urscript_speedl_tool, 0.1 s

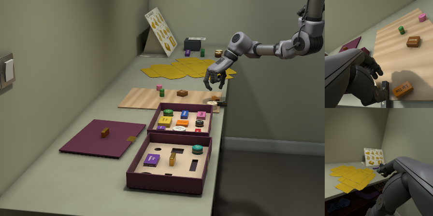R 708 342 2276, -56 82 7, -41 -36 84, 96, tips 15 -12 123, 26 105 124, 5 106 125, -16 106 122, -40 102 103. L 231 589 1949, 0 100 0, 97 0 26, 34, tips 15 -22 124, 23 -71 125, 5 -71 125, -11 -40 66, -27 -38 60. Base. Camera 676, 0 33 94, 100 0 0

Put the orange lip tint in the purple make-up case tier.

speedl(in_tool([0.000, 0.000, 0.000, 0.00, 0.00, 0.00]), a=5) # right
rq_move(0) # right
set_thumb([0.000, 0.000, 0.000]) # right
set_index([0.000, 0.000, 0.000]) # right
set_middle([0.000, 0.000, 0.000]) # right
set_ring([0.000, 0.000, 0.000]) # right
set_little([0.000, 0.000, 0.000]) # right
speedl(in_tool([0.073, 0.035, 0.068, 0.01, -0.03, 0.06]), a=5) # left
rq_move(165) # left
set_thumb([0.000, 0.000, 0.000]) # left
set_index([0.000, 0.000, 0.000]) # left
set_middle([0.000, 0.000, 0.000]) # left
set_ring([0.000, 0.000, 0.000]) # left
set_little([0.000, 0.000, 0.000]) # left
set_base([0.000, 0.000, 0.00])
